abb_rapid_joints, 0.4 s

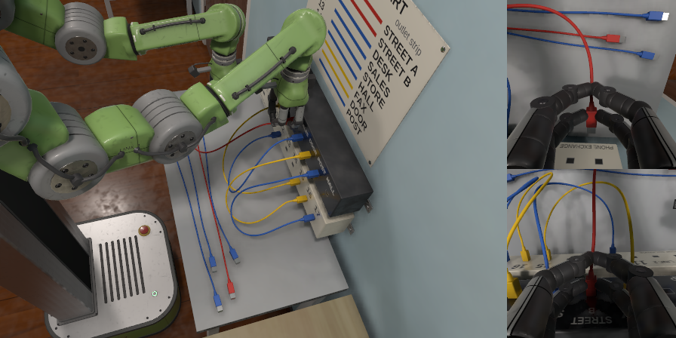R joints -21 18 40 52 125 142 57, 553 -9 238, -1 1 -100, 2 100 1, 0, tips 19 -2 146, 18 7 146, -18 11 146, -18 -12 146. L joints -3 -22 63 56 41 -120 -45, 458 178 132, 0 0 -100, -1 100 0, 0, tips 19 4 147, 18 -5 146, -18 -11 146, -18 12 146. Torso joints 803. Base. Camera 254 -530 925, 23 49 -84, 95 -29 10
T_ROB_R: MoveAbsJ [-21.4,18.0,39.7,51.9,125.1,141.9,57.3], vmax, fine, tool0;
T_ROB_R: g_MoveTo 0.0;
T_ROB_R: Set_thumb [18.9,-2.2,146.3];
T_ROB_R: Set_index [18.4,6.6,146.5];
T_ROB_R: Set_middle [-18.4,10.7,145.8];
T_ROB_R: Set_ring [-18.4,-12.2,145.5];
T_ROB_L: MoveAbsJ [-3.1,-22.4,63.3,56.1,40.6,-119.8,-45.4], vmax, fine, tool0;
T_ROB_L: g_MoveTo 0.0;
T_ROB_L: Set_thumb [19.1,4.1,146.7];
T_ROB_L: Set_index [18.4,-5.1,145.9];
T_ROB_L: Set_middle [-18.4,-11.0,145.8];
T_ROB_L: Set_ring [-18.4,12.0,145.7];
Set_torso [803.0];
Set_base [0.0,0.0,0.0];

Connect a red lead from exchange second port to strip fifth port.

T_ROB_R: MoveAbsJ [-21.5,17.6,40.0,52.4,124.8,141.8,57.2], vmax, fine, tool0;
T_ROB_R: Set_thumb [18.6,29.4,123.1];
T_ROB_R: Set_index [18.4,-37.1,111.5];
T_ROB_R: Set_middle [-18.4,-31.3,114.5];
T_ROB_R: Set_ring [-18.4,30.0,115.3];
T_ROB_L: MoveAbsJ [-3.0,-22.2,63.3,56.0,40.6,-119.8,-45.4], vmax, fine, tool0;
T_ROB_L: Set_thumb [18.5,-28.3,123.1];
T_ROB_L: Set_index [18.4,36.8,112.0];
T_ROB_L: Set_middle [-18.4,31.2,114.6];
T_ROB_L: Set_ring [-18.4,-30.4,115.5];
Set_base [0.5,0.0,0.0];
